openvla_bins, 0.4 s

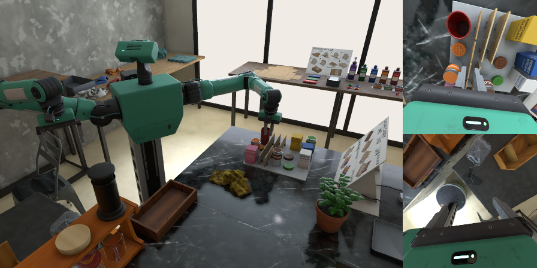R -495 35 1005, 3 87 49, -87 26 -41, 110. L 357 -5 1485, 2 88 48, 87 22 -44, 19. Base. Camera 863, -3 -87 -49

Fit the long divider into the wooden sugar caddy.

128 128 128 128 128 128 255 131 168 146 130 128 127 43 128 128 128
